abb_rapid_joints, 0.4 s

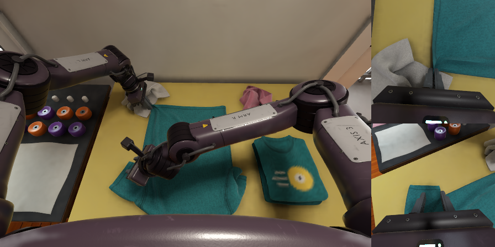R joints 74 12 -107 111 -34 -36 100, 337 174 850, 25 58 -77, 92 -39 0, 37. L joints 87 19 -127 48 -44 38 43, 634 162 799, 0 -35 -94, -100 2 0, 3. Torso joints 720. Base. Head 0 56. Camera 127 1 1419, 55 0 -83, 0 -100 0
T_ROB_R: MoveAbsJ [74.3,11.8,-106.8,110.6,-34.5,-36.4,100.3], vmax, fine, tool0;
T_ROB_R: g_MoveTo 36.9;
T_ROB_L: MoveAbsJ [87.1,18.7,-126.7,47.5,-43.7,37.7,42.5], vmax, fine, tool0;
T_ROB_L: g_MoveTo 2.8;
Set_torso [720.4];
Set_base [0.0,0.0,0.0];
Set_head [0.0,56.1];

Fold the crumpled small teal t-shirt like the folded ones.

T_ROB_R: MoveAbsJ [69.0,-0.5,-106.9,103.5,-35.9,-43.7,105.1], vmax, fine, tool0;
T_ROB_L: g_MoveTo 4.6;
Set_base [0.2,0.0,0.0];
